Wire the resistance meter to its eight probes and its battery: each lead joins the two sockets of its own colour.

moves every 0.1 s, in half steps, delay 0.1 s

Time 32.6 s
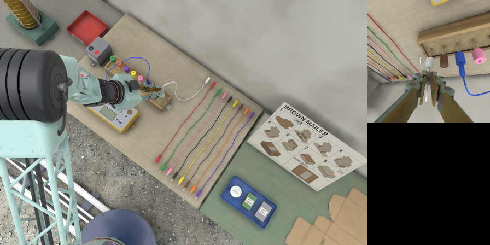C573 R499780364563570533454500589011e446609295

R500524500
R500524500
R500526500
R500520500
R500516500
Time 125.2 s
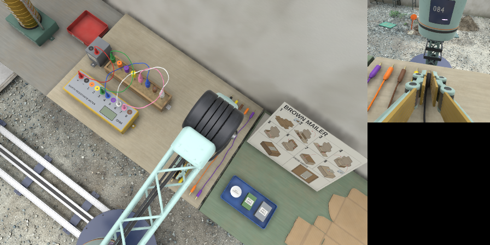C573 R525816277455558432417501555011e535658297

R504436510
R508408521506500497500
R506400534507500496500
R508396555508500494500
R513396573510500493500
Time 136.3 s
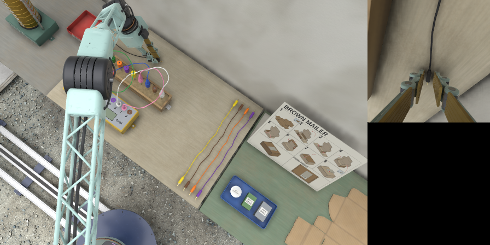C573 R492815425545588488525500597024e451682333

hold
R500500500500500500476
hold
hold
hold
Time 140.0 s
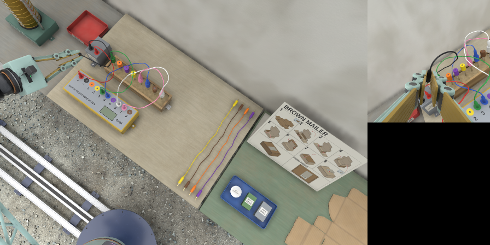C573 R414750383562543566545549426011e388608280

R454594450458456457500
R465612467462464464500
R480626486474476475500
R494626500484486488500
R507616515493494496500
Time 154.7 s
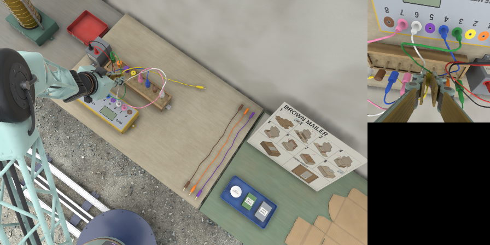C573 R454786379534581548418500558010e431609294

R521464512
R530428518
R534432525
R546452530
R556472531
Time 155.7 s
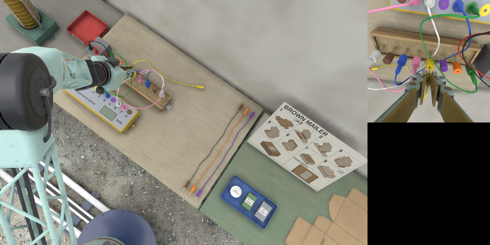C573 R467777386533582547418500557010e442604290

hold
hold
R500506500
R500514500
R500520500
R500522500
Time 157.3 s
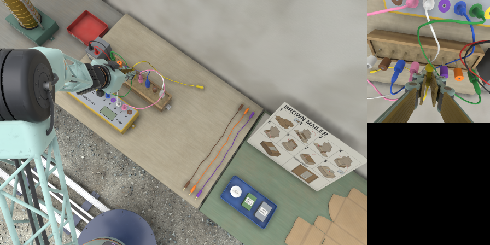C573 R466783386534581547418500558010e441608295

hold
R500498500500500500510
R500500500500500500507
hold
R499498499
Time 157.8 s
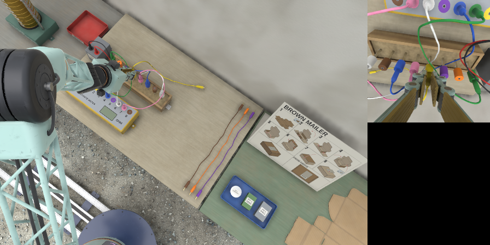C573 R466783386533582547418500557016e441608294

R496490493
R490478485
R484460476
R480444469500502500506
R487426465500504500500
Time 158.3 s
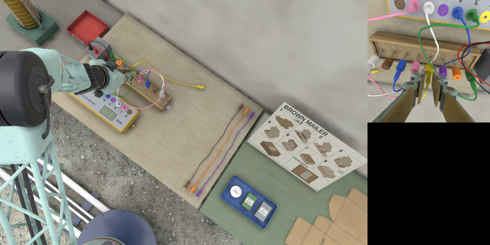C573 R464779383533582547418500557018e440604291

R502416466499508501500
R535408475499514501500
R565412487497520503500
R591430501497526503500
R609452511497528503500
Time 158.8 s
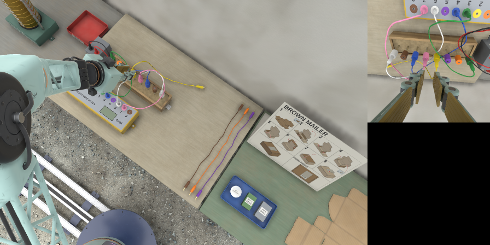C573 R469757376536582545423499564024e442589275

R618478519496530502500
R621492524496534502500
R619504529499536501500
R619510529499536501500
R621514530500536500500
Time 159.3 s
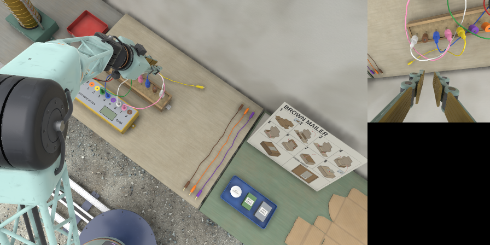C573 R498751381543585531444498583024e455591276

R619520532500536500500
R618530530500536500500
R615542527500534500500
R608558523500534500500
R601572519501532499500
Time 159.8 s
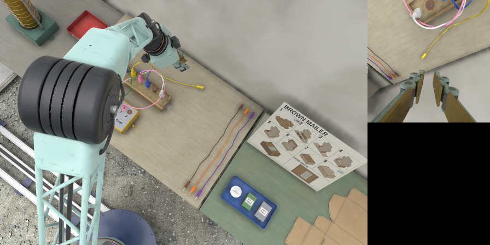C573 R528758388547587514473499596024e471605289

R585590515501530499500
R569602508500528497500
R551612502500526497500
R537618499501522499500
R524614495501516499500
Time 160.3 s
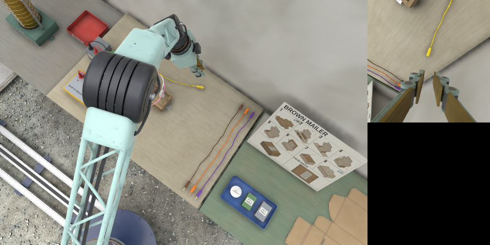C573 R548781390546589499500501600024e484628305

R517604494503512497500
R510586493503506497500
R507564496
R504536498
R501512499
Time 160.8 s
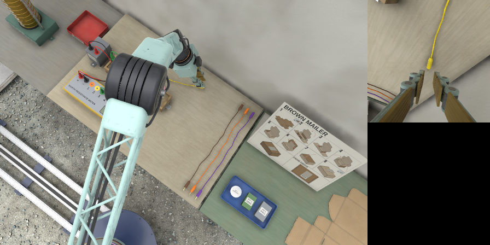C573 R552805389547588495510501600024e489646314

hold
hold
R492516500500508500500
R484530502500514500500
R486538503500512500500
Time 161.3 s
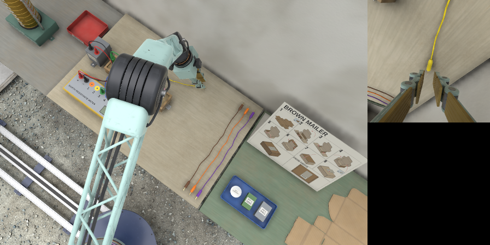C573 R552807389547588495511500599024e489648315

R494534500
R499526499
R501518501
hold
R500502500
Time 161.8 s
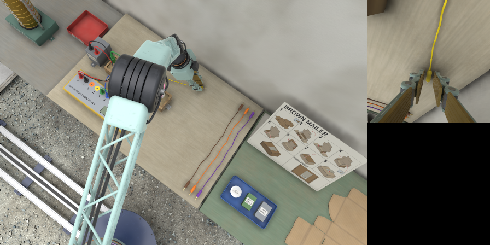C573 R550815389546588492517500599024e489654318

hold
R500500500500500500476
hold
hold
hold
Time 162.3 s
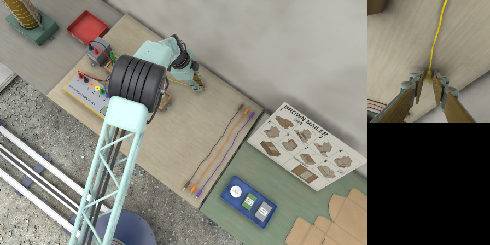C573 R550815389546588492516500599019e489654318

hold
hold
hold
hold
R497472497
R496440496500498500500
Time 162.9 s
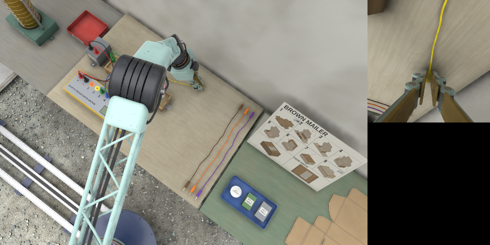C573 R550815389546588492516500599011e489654318

R489410495490490496500
R486402495477482492500
R479394496466474487500
R470388496461468482500
R463386495456464480500
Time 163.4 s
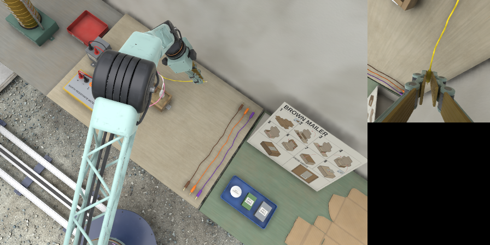C573 R547791388553584488501514599011e483642314

R457388495451460476500
R445394491447456474500
R430404486444454471500
R413418481441450469500
R402432475439448469500
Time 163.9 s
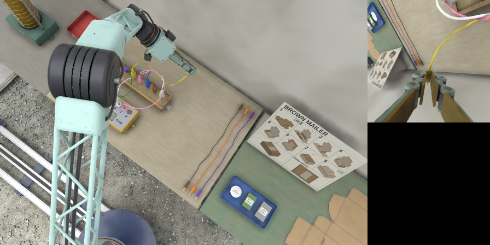C573 R533764385573565482471555578011e464633312

R395448471439448469500
R392460468437448470500
R390470467439448472500
R392476468439448472500
R395480468439450472500
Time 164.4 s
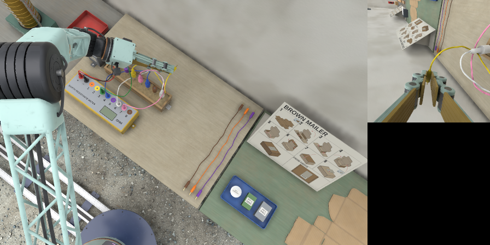C573 R506752378593538497464591521011e437627309

R396482470439450472500
R398484471439448472500
R398486471440448473500
R398492471440448476500
R396496472440450476500
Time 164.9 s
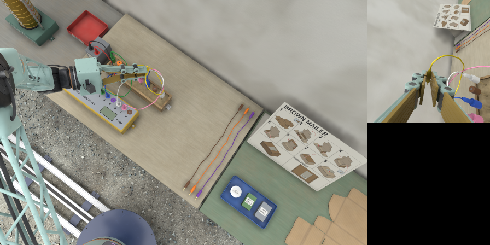C573 R479748370594520529493590458011e414623303

R396500472441450474500
R393504472441450474500
R392510474443448476500
R391516475443450479500
R391526478444452480500
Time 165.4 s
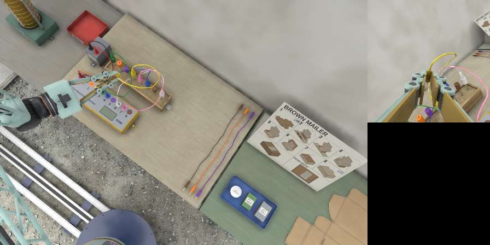C573 R451749364577523559540555426011e398615291

R392534480447456480500
R396550484452458481500
R402566489456462485500
R419586497459464488500
R439602503463468489500
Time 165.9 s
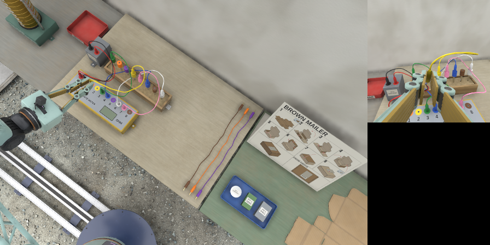C573 R425761359559538571573513433011e386612282

R462616511474478495500
R478620515487488499500
R496610527
R511592535497498503500
R524558545
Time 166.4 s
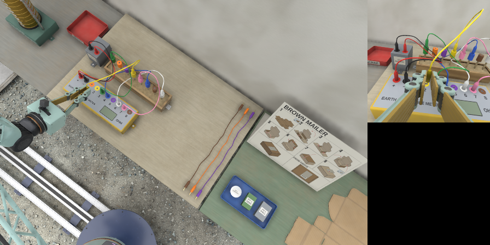C573 R418789363552545572581499442011e378630293

R529528545
R522508529
R510502513
hold
hold
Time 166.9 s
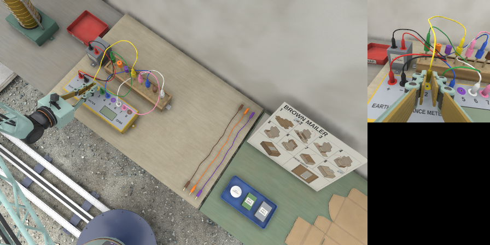C573 R422794371551547572582500442011e384637301

hold
hold
hold
hold
hold
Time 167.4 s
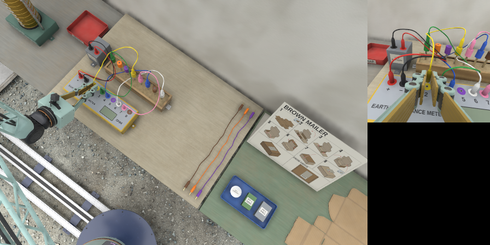C573 R422795371551547572582500442011e384637301

R501506499
R501512499
R501518499
R500522500
R500522500
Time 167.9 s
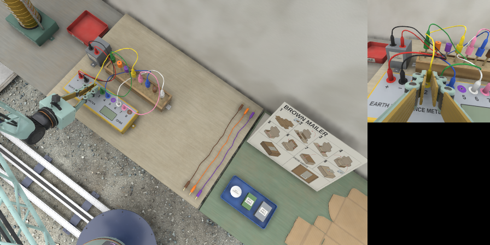C573 R423797371551547572582500442011e383639302

R500524500
R501524501
R500524500
R501522501
R500514500
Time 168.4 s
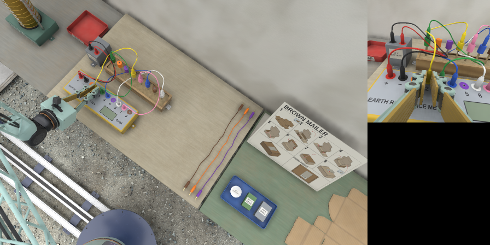C573 R422801371552545573581500442011e382644304

R503506500
R503498500
hold
hold
R500498500
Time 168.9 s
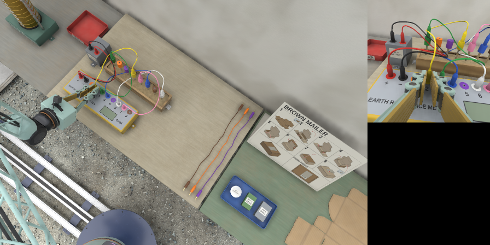C573 R422800371551548572582500442011e383642304

hold
R500498500500500500510
R501500499500500500506
hold
hold
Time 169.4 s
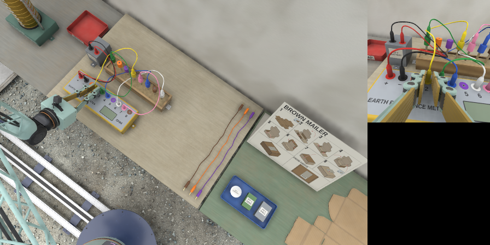C573 R423800371551547572582500442021e383642304

R499500499
R493494490
R485486480
R474476464
R468468450500502500506
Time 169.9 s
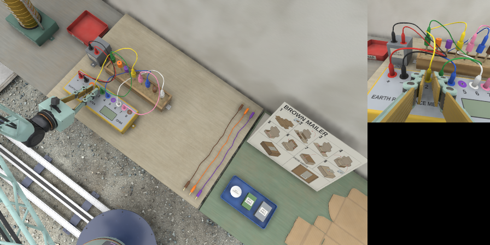C573 R421798368551547572582500442017e381641302

R469458434501510499500
R483448423500520500500
R515448415500536500500
R548450413501550501500
R575468419501562501500
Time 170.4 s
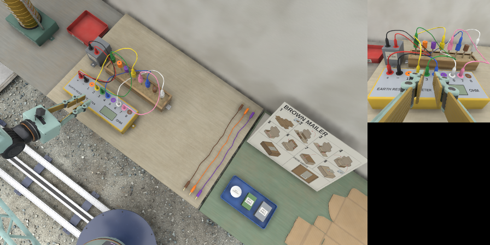C573 R418787349561547564571502430023e372630289

R589478422501570501500
R598490430500576503500
R600496433500582503500
R605500434500586503500
R606502438500588503500
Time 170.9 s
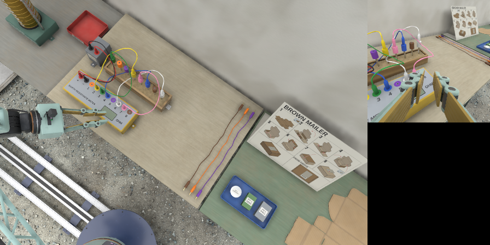C573 R441782330585549518518505402023e380625291

R602502443500584503500
R597504449500580503500
R592502450501576501500
R588502454501570501500
R584502456503566503500
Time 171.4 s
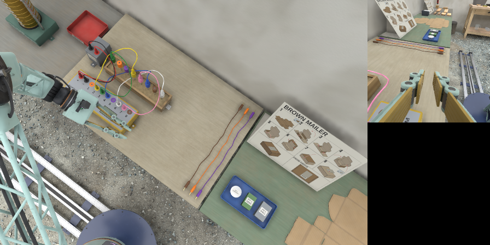C573 R466783316575552460450506414023e410629305

R580502457503562503500
R580502457500558503500
R578502459500556503500
R578502456501556501500
R578500453501556501500
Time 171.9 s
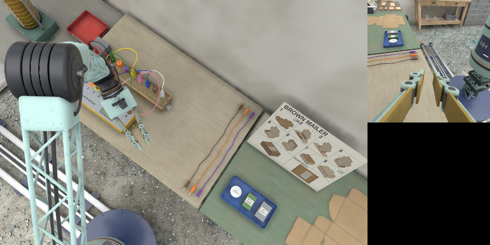C573 R486783305543555428413505452023e445631312

R578502453500554503500
R580502455500552503500
R580502452501550501500
R578504450501548501500
R578508450501548501500
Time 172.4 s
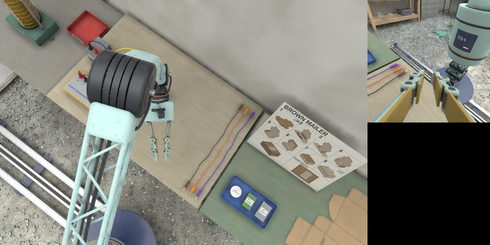C573 R506783292504556417400504498023e483632308

R580512449501546501500
R580516446501544501500
R578528442501544501500
R579540440501544501500
R575556442501540501500
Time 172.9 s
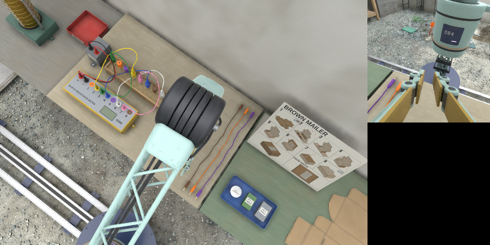C573 R527788278469557424408501539023e519636295

R563572446501532501500
R543580461501520501500
R525572474501508499500
R510546487
R503520494
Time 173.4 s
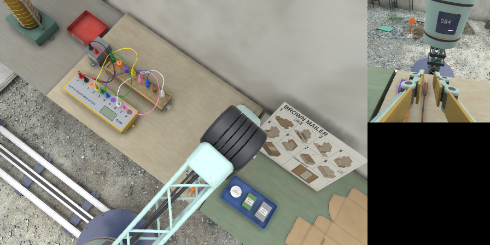C573 R539806267451556433419499559023e546651285

hold
hold
hold
hold
R497516500500498500500
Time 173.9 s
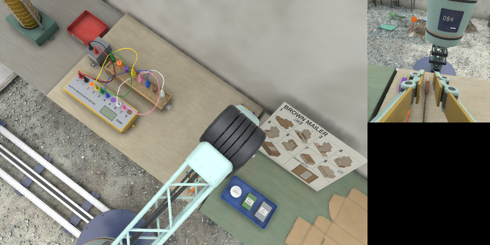C573 R539807267453557433418500557023e546652285

R497530500500496500500
R499538501
R500534500
R500528500501500499500
R500518500
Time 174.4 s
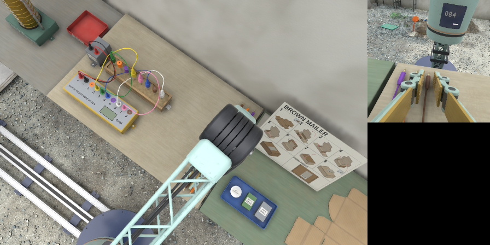C573 R539814267454557432417500556023e546658288

hold
hold
hold
R500500500500500500477
hold
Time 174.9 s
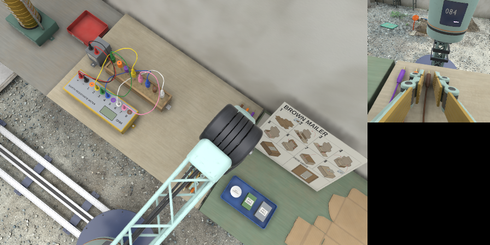C573 R539816267454557432417500556023e547659288

hold
hold
hold
hold
hold
